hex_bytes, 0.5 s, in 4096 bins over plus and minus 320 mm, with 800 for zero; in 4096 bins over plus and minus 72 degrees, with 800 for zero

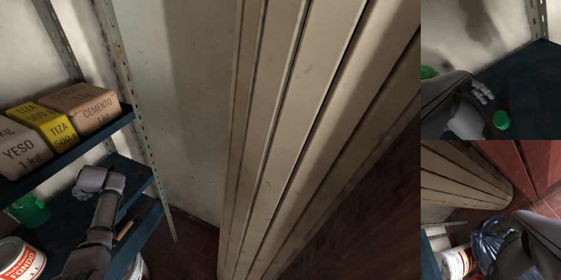R 128 864 -48, -89 23 39, 40 82 41, 96, tips 15 -12 123, 26 105 124, 5 106 125, -16 106 122, -40 102 103. L -449 649 429, 4 99 10, 93 0 -36, 64, tips 15 -7 125, 24 -86 126, 5 -87 125, -11 -40 66, -27 -38 60. Base. Head -10 40. Camera 1518, 0 64 76, 100 0 0

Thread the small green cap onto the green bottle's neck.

8008008008008008000008008008008008008008008008008008008008008008008057FE89C8008008008648007BB8007F983780080082F800800800800800800800800800800800800
